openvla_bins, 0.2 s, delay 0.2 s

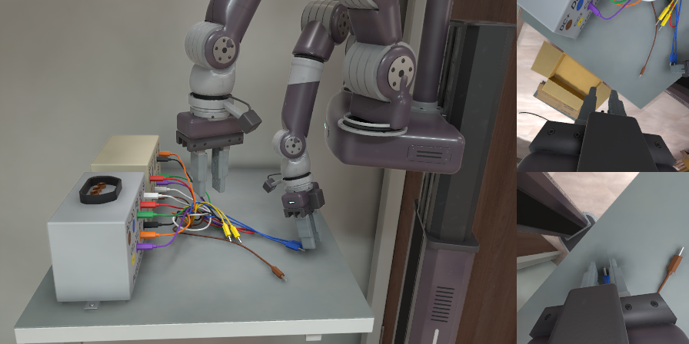R 119 153 1043, 23 95 19, -51 29 -81, 24. L -81 22 767, -6 92 39, 83 -17 53, 25. Base. Camera 524, 4 -94 -34

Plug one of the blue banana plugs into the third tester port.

128 129 128 129 128 127 48 128 128 128 128 128 128 67 128 128 128
